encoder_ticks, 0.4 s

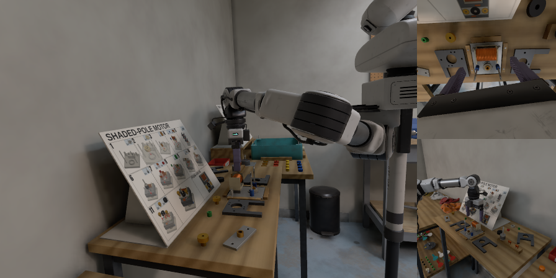R joints -66 104 73 119 69 98 114, 637 27 108, 1 1 -100, 17 -99 0, 100. Torso joints 550. Base. Camera 470 806 304, 32 -94 -13, -95 -31 -7
1297,3236,2873,3397,2836,3163,3345,100,550,0,0,2048

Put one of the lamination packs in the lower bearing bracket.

1339,3302,2894,3447,2787,3090,2846,110,550,0,0,2048
